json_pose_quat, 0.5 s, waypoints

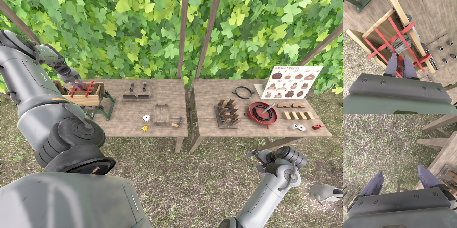R 627 -132 223, 0 0 -100, 0 100 0, 94. L -36 884 303, 2 3 -100, 98 20 3, 21. Base. Head 57 60. Camera 196 56 903, 27 42 -87, 84 -54 0
{"right": {"position": [0.627, -0.132, 0.223], "rotation": [0.000, 0.000, -1.000, 0.000], "gripper": 0.094}, "left": {"position": [-0.036, 0.884, 0.303], "rotation": [0.000, -0.631, -0.776, -0.017], "gripper": 0.021}, "base": [0.000, 0.000, 0.000], "head": [0.999, 1.051]}

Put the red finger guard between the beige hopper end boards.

{"left": {"position": [-0.036, 0.885, 0.303], "rotation": [0.003, -0.632, -0.775, -0.026], "gripper": 0.000}, "base": [0.000, 0.000, -0.001], "head": [0.998, 1.051]}
